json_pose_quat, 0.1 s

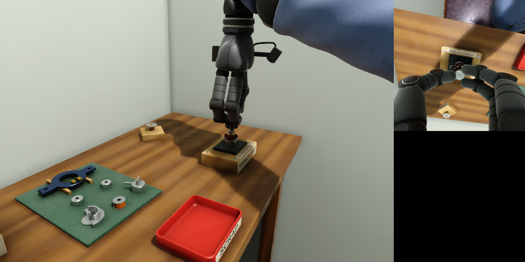R 790 -69 95, 1 0 -100, -74 68 0, 10, tips 0 -18 158, 15 14 160, -15 13 161. Base. Camera 287 188 289, 88 -31 -37, -33 -94 1
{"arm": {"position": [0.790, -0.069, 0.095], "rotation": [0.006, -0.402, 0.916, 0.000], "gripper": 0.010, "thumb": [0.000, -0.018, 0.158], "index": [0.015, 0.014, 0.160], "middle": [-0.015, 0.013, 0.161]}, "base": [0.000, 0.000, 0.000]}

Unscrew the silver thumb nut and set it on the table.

{"arm": {"position": [0.790, -0.070, 0.094], "rotation": [0.005, -0.563, 0.827, -0.003], "gripper": 0.000, "thumb": [0.000, -0.013, 0.156], "index": [0.015, 0.009, 0.158], "middle": [-0.015, 0.007, 0.158]}}
